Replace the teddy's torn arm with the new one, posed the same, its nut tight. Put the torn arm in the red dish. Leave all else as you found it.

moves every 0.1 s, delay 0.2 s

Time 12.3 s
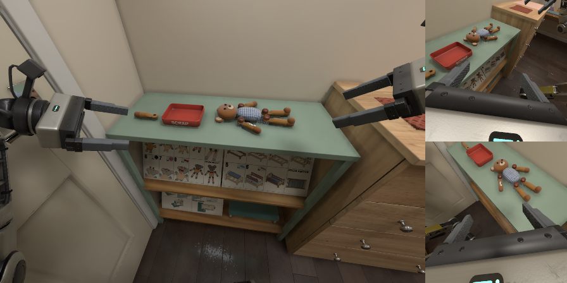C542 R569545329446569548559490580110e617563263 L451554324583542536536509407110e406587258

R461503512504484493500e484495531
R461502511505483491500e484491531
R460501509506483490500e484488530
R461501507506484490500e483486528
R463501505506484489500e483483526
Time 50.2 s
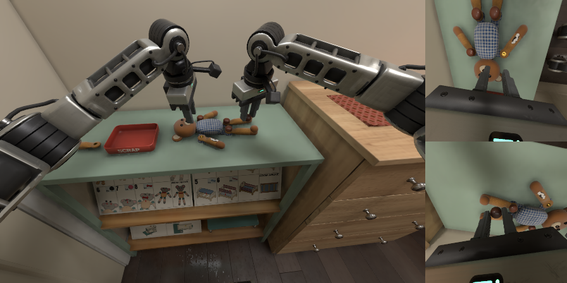C543 R529571359501597523411511455025e583531306 L484569353506597523485523404031e426545300

R545515505508500499500e519503488 L530511487497513521500e547469503
R540516505507500499500e528508477 L528510488496511519500e547476498
R533515504507500500500 L523509491497509516500
R526512503505500501500 L519507493497508512500
R514507501502500500500 L510505496498504507500
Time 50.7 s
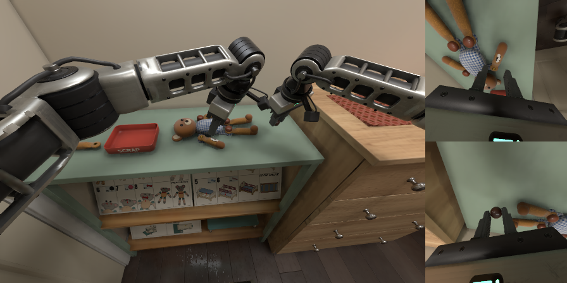C543 R554579362502593537412519457025e603535293 L501575346471594521456506410035e450528303

L503502498499501502503
hold
hold
hold
hold
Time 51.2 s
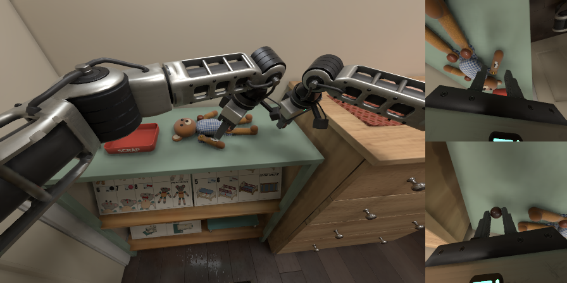C543 R559581362502592540412520458025e607537288 L505576345464591520451500413038e460527301

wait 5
L496512502
L491524504
L490527505500501501500
L491523504
L494517503
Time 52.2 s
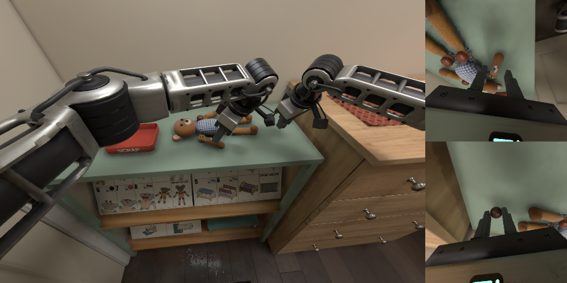C543 R559581362502592540411520458025e607537288 L502583346464591520451500413038e458530301

L495512503
L497507502
hold
hold
L500499499500500499479
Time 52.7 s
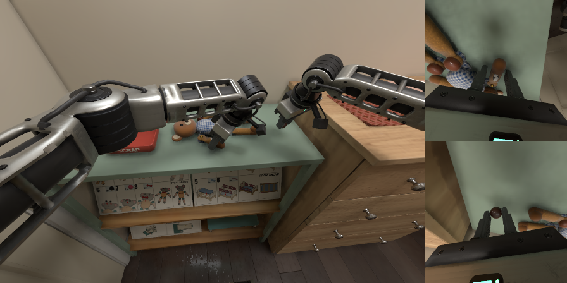C543 R559581362502592540411520458025e607537288 L500590347464591520451500413038e456534302

hold
L500500500500500500500
hold
hold
L500500500500500500490
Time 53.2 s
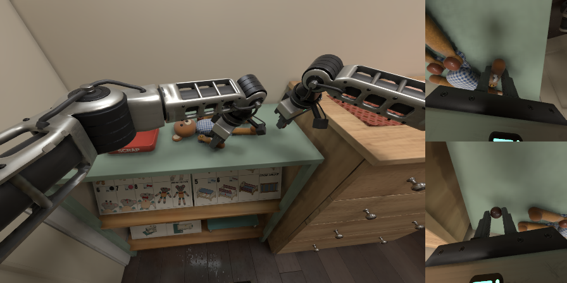C543 R559581362502592540411520458025e607537288 L500590347465591520450500413024e456534302

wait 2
L500495500
L500487500
L500474500
L498464500
L490460501500501500500
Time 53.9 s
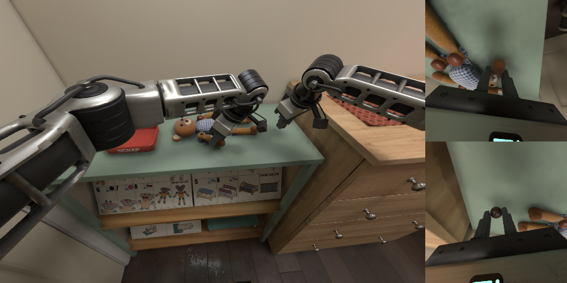C543 R559581362502592540411520458025e607537288 L500586347465591520450500413024e456533302

L478463501e478467500
L463475501500501500500e465468500
L453488501499502500500e454483499
L448496501499502500500e450494497
L448498501
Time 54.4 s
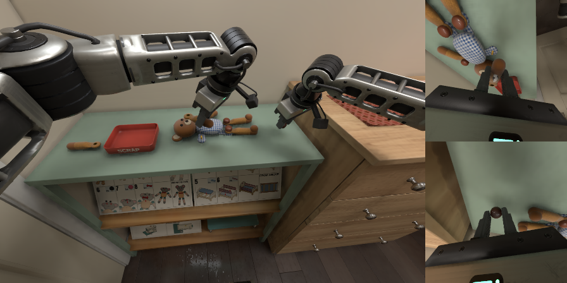C543 R559581362502592540411520458025e607537288 L488568348465591522448501414024e446518302

L449501501500501501500
L449504502500502501500
L448506502
L449507502499501500500
L453508501499501500500
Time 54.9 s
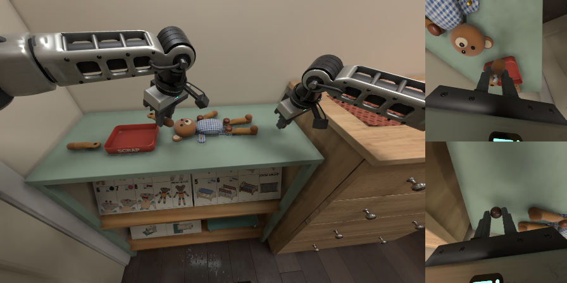C543 R559581362502592540411520458025e607537288 L459569349465591523446500416024e419517298

L458508501500501500500
L465507501500501500500
L472505501500501500500
L484503500
hold
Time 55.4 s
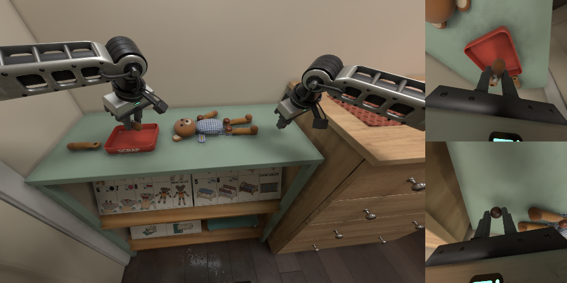C543 R559581362502592540411520458025e607537288 L437573349466591523444500417024e401520290

hold
hold
hold
Le502489499
Le504479498
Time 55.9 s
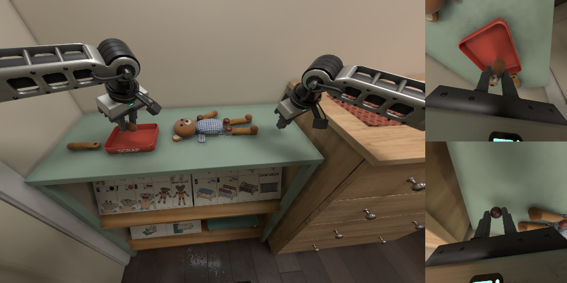C543 R559581362502592540411520458025e607537288 L433573349466591523444500417024e399520288

Le505475497
Le507476498
Le508478498
Le510476497
Le511476497
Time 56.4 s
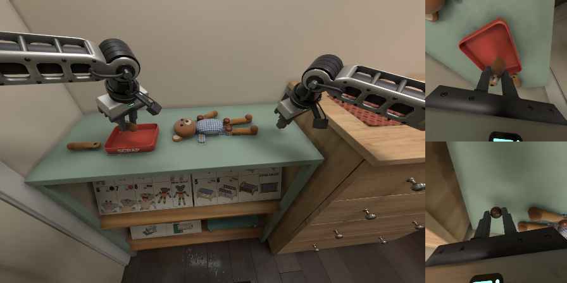C543 R559581362502592540411520458025e607537288 L433573349466591523444500417024e401510287

Le509483498
hold
hold
hold
L503514502500501500500
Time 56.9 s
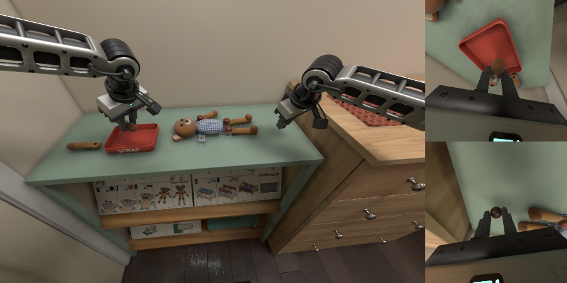C543 R559581362502592540411520458025e607537288 L433573349466591523444500417024e406501286

L506528504
R500500500 L506532504
L504527502e499520507
L502519501501501499500
L500513500
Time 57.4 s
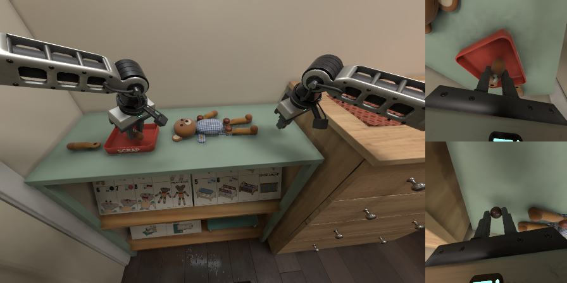C543 R564580363502592540412520457025e614535289 L441583350466591523444500417024e414504289

L500506500500500500500
L500502500500500500512
hold
hold
hold
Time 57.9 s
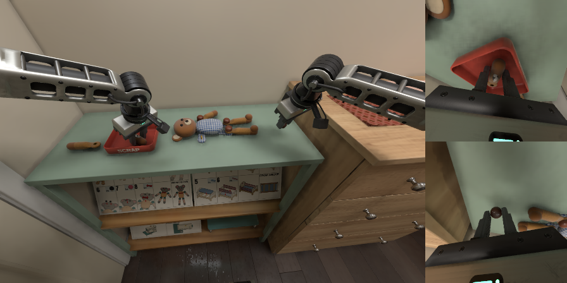C543 R559581362502592540411520458025e607537288 L436589351467591524442501418036e407510291

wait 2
L505484497499498500500
L507468494499496499500
L498459493500490498500
L484460494499483497500
L467471495499480497500
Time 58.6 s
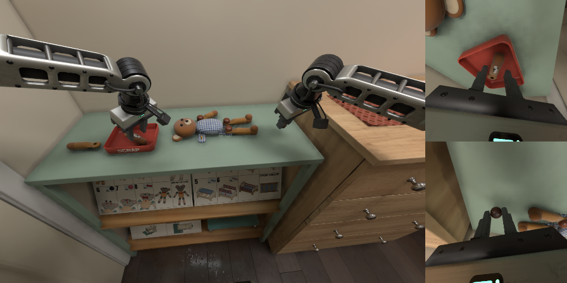C543 R564580363502592540412520457025e614535289 L443578349467592522447501415036e413505289

L455484494499480497500
L448496494499480498500
L448504494499480499500e483504488
L452510494499481500500
L458512494499483500500e486513493
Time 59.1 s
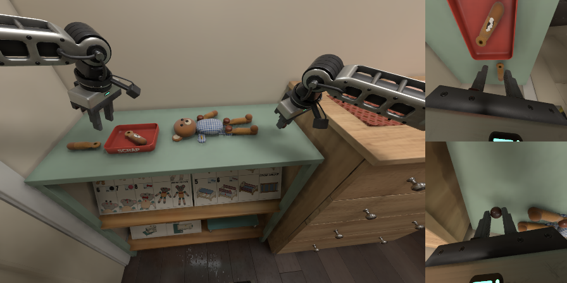C543 R559581362502592540411520458025e607537288 L416569346466594508481501402036e398504282

L465513495499486500500e487517496
L472511497499489501500
L484506498
hold
L500500500500500500500
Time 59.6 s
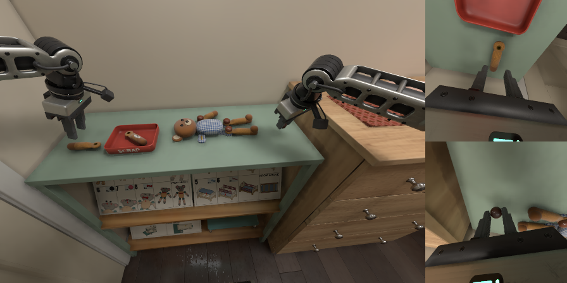C543 R559581362502592540411520458025e608537288 L396576344466594497508499400036e391510279

hold
L500502500
L497512501
L493524502
L491528502501500499500
L492525501
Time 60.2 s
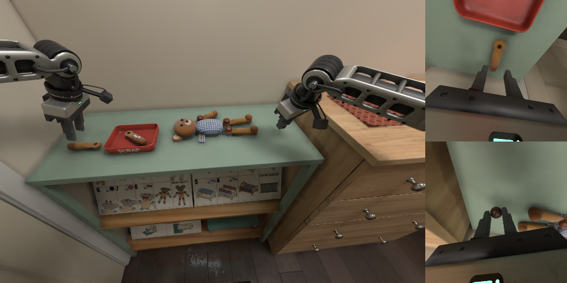C543 R559581362502592540411520458025e607537288 L395578344466594497508499400036e391511279

L494518500
L495513500
L497507500
hold
hold
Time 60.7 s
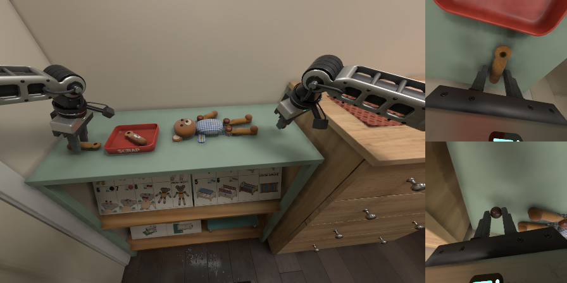C543 R559581362502592540411520458025e607537288 L392589344466594497508500400036e390517279

L500500500500501500481
hold
hold
hold
hold
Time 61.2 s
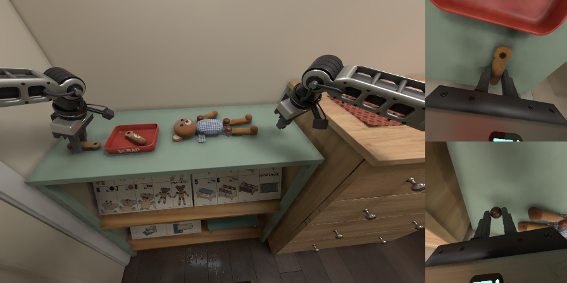C543 R559581362502592540411520458025e607537288 L391590344466594498508500400024e389517279

hold
L501488500500498500490
L501475500501495499500
L504464500504486497500
L508461500506476495500
L521469500506472494500
L535480501506471494500
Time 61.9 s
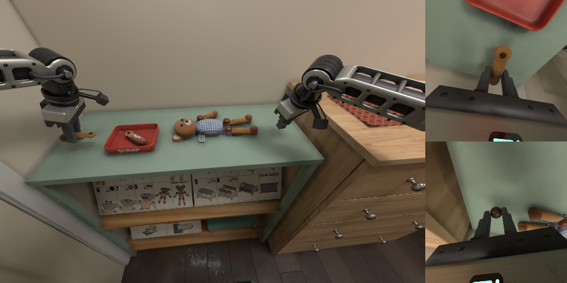C543 R559581362502592540411520458025e607537288 L392581344469595497518503402024e389514278

L544489501505471494500e513491509
L548494501504471494500
L549496501503471495500
L549497501503471495500
L549498501502471495500
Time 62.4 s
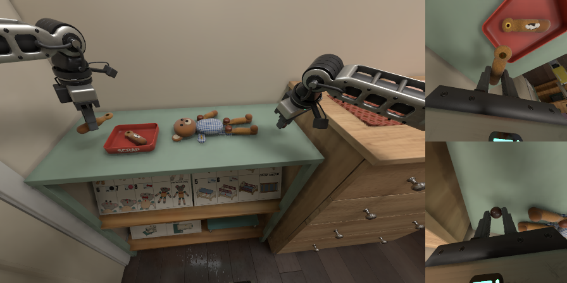C543 R559581362502592540411520458025e607537288 L413569344484598493571507430024e394508281

L549499501501471495500
L549501501500471495500
L549502501500471495500e520497512
L549504501499471496500e522497512
L548505501498471496500e523500513
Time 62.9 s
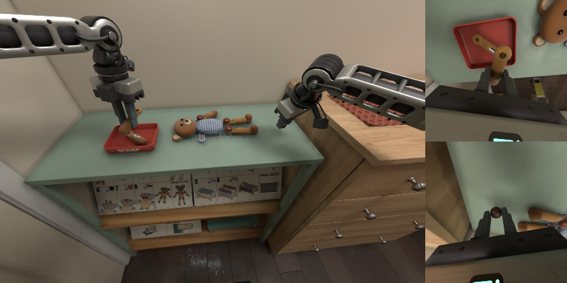C543 R559581362502592540411520458025e607537288 L441569345498599490598500478024e404507288

L548507502497471496500
L548508502496471496500
L548509501496471496500
L548511501495471496500
L548511501494472497500
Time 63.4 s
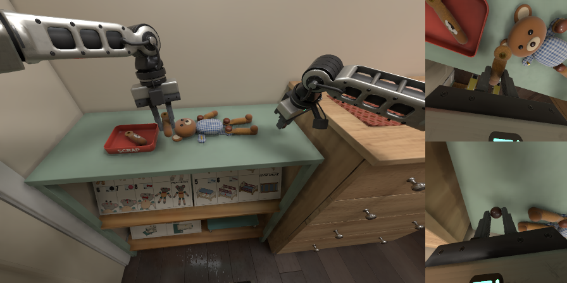C543 R559581362502592540411520458025e607537288 L468573345511598486594494533024e417508295

L547512501494472497500
L544511501494474497500
L540510501493476497500
L535509501494480498500
L527507500495484498500
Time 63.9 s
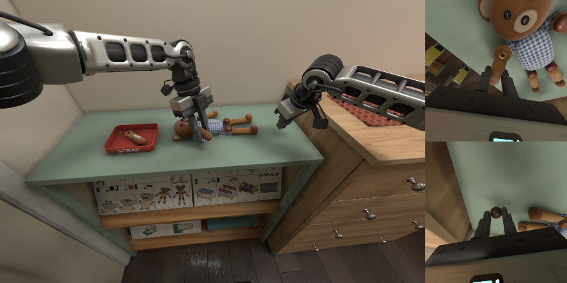C543 R559581362502592540411520458025e607537288 L493579346524596484565496576024e432513300

L515504500497491499500
hold
hold
hold
hold
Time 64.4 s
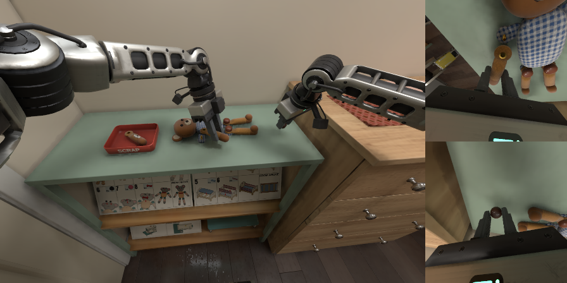C543 R559581362502592540411520458025e607537288 L503582346529594483548501587024e440517302

L495504502
L491509504500501499500
L493511503500501499500
L497509501
L499505500
L500502500
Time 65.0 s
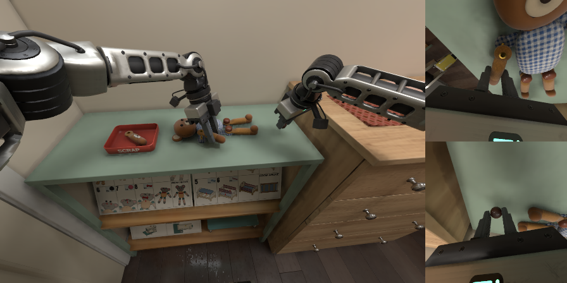C543 R559581362502592540411520458025e607537288 L500585347530594483549500587024e438519302

hold
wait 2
L501500500
L501502499
L500504499
L499506500
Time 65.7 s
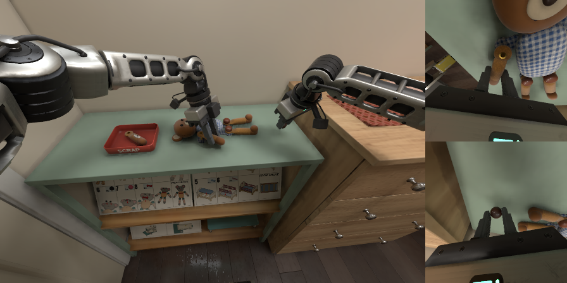C543 R559581362502592540411520458025e607537288 L500586347530594483550500587024e438520302

L500507500
L500507500
L500506500
L500504500
L500502500
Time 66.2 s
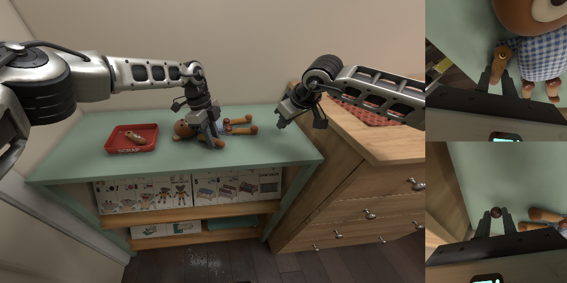C543 R559581362502592540411520458025e607537288 L500589347530594483550500587024e438521302

L500501500
hold
hold
L500501500500500500512
hold
hold
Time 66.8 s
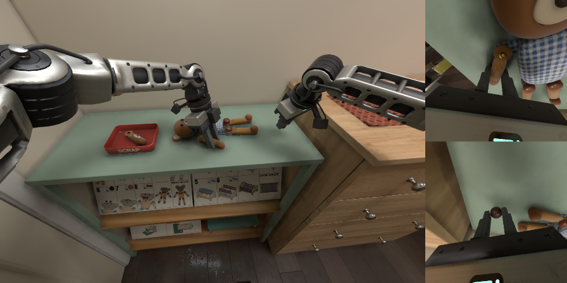C543 R559581362502592540411520458025e607537288 L500590347530594483550500587024e438522303

hold
L498491502501502499500
L494477504502505498500
L494468504506511496497
L497468503511520493500
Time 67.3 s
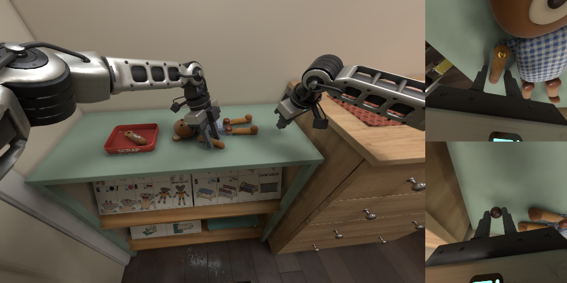C543 R564580363502592540412520457025e614535289 L505586348530594484551498586036e444520302

L499472503515525492497e485484495
L498476503516527492500
R493495499499500500500 L494480503516527493497
R479487497497500500500 L490484504517527493500
R465481496494500500500 L485489506518527493497
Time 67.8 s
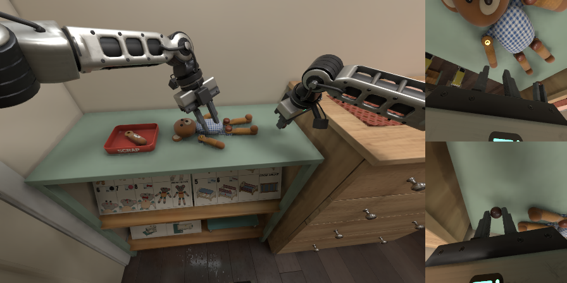C543 R558581362502592540411520458025e607537288 L498572349537592492579473554027e430513300

R456479495492500501500 L481492508518527494500
R451481494491500501500 L479495508518527495496
R449485493491501500500 L478497508519526496500
R448490493491501500500 L477500509520526496497
R447495494491500501500 L476502509520526497500
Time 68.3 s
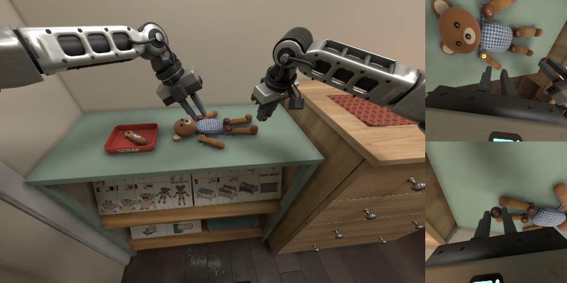C543 R537571359501596528411513456025e594533299 L488567353546589502589454496020e417515297

R446500494491500501500 L477503509521525497496
R446502493492500501500 L477504509522525498500
R448502493492500501500 L477505508522524499497
R453502494492500501500 L477505508522524499500
R459502495494500501500 L478505508522523500500
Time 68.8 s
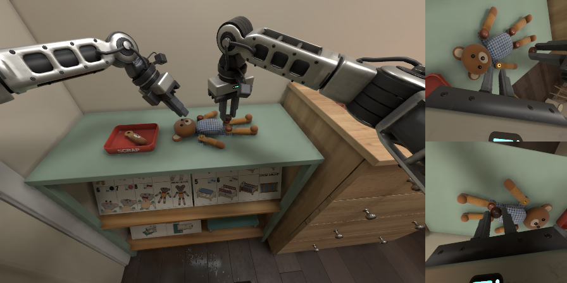C543 R507570355500599511411505455025e569530310 L475568358554583513571464439010e405522292

R465502496495500500500 L480506508521521500500
R476501497497500500500 L483505507518518501500
R490501499 L485505506515515501500
L490503504511510501503
L496501501505504500500
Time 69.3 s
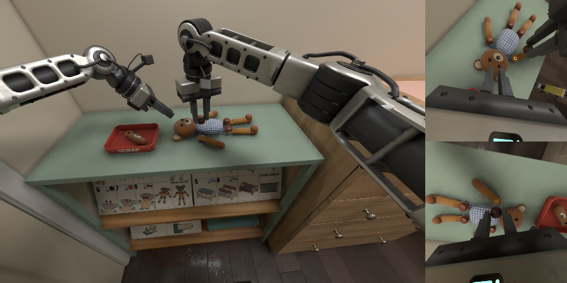C543 R489571353500600501411500455025e547529312 L464571362561577521540493409010e397530287

L499500500501501500495
R500500500499500500500
hold
hold
hold
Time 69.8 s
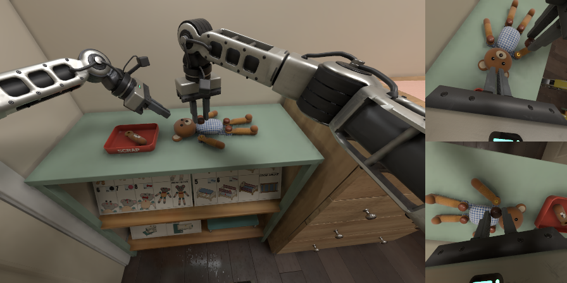C543 R489571353500600500411500455025e547529312 L462572363562575522534500406006e395532286

R500515500500499500500 L513508503
R500530500 L524516507
R501532500500499500500 L520520506500499500500
R500524500 L510518503
R499515499 L504515500
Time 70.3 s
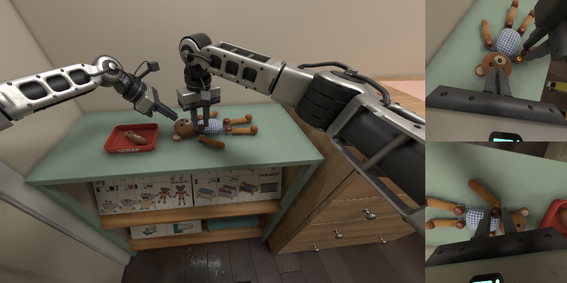C543 R489579353500600500411500454025e547532312 L469576365562575522534500406006e398533289

R500509500 L501511501
R500504501 L500509500
hold
R500501501
hold
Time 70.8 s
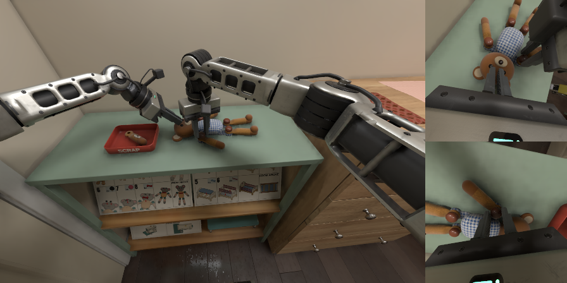C542 R489585353500600500411500454025e548536312 L470580365562574524535500406006e400536290

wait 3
R500502502
hold
hold
R500502502500520500500 L500511500
R500502502500541500500 L500512500
R500502502500549500500 L500513500e502499502
R500502502500549500500 Le502498502
R500502502500549500500
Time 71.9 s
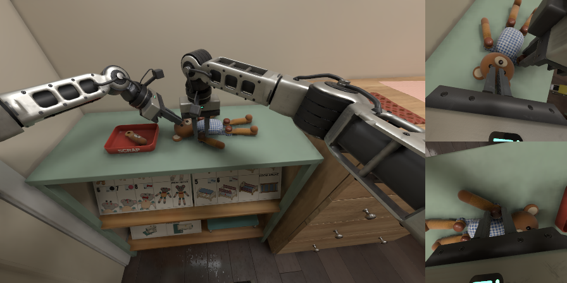C542 R489585353500600500400500491025e547536312 L470580365563574524535501406006e400536290

R500502502500549500500
R501502502500549500500
R501502502500541500510
R501502502500505500505
R500501501500466500500
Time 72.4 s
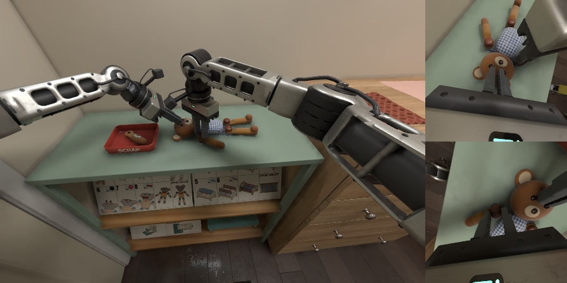C542 R489585354500600500432500574026e547537312 L470580365563574524535500406006e400535290

R499500501500448500500
R499500501500445500500
R500501502500445500500e500501500
R500501501500445499500
R500502501500445499500
